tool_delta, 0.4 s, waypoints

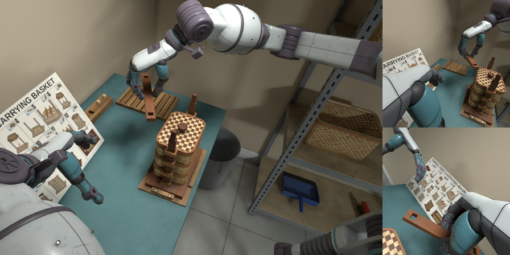R -61 508 659, -1 100 0, -99 -1 -16, 21, tips 21 34 153, 34 75 155, 9 76 154. L -153 539 382, 55 81 21, 35 0 -94, 119, tips 21 26 145, 30 -142 146, 5 -143 148. Base. Camera 795, 10 69 71, 99 -15 0

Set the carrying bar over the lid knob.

R587394459501500556485t501515496i499492497m499493498 L500500500t501500500i500500500m500501500 B500500500
